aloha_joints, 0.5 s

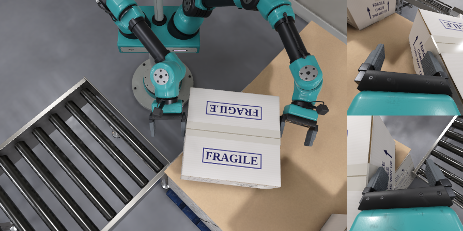R joints -34 41 75 -67 40 72, 785 62 1269, 81 4 -58, -1 -100 -8, 89. L joints 12 30 55 43 33 116, 809 474 1277, 93 -28 -26, -28 -96 3, 89. Camera 1017 70 2102, -33 1 -94, 0 100 1
[0.217, 0.528, 0.962, 0.742, 0.582, 2.020, 0.94, -0.588, 0.719, 1.309, -1.172, 0.691, 1.262, 0.94]

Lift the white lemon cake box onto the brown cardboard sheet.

[0.297, 0.591, 0.834, 0.755, 0.659, 2.023, 1.00, -0.652, 0.890, 1.069, -1.085, 0.713, 1.169, 1.00]
